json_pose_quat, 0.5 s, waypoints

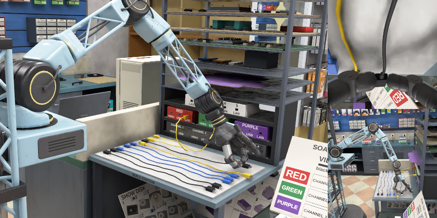R 809 -238 39, 22 -50 -84, 97 22 12, 13, tips 0 -20 158, 30 95 176, 0 16 160, -30 95 176. Base. Camera -443 -998 579, 71 67 -23, 69 -72 3
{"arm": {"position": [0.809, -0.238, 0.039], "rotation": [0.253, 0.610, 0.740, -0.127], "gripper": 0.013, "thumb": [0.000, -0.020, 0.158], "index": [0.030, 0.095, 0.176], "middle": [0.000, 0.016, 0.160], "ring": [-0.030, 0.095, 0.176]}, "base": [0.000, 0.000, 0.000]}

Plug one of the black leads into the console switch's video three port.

{"arm": {"position": [0.804, -0.218, 0.108], "rotation": [0.265, 0.566, 0.773, -0.110], "gripper": 0.000, "thumb": [0.000, -0.016, 0.156], "middle": [0.000, 0.009, 0.157], "ring": [-0.030, 0.094, 0.176]}}
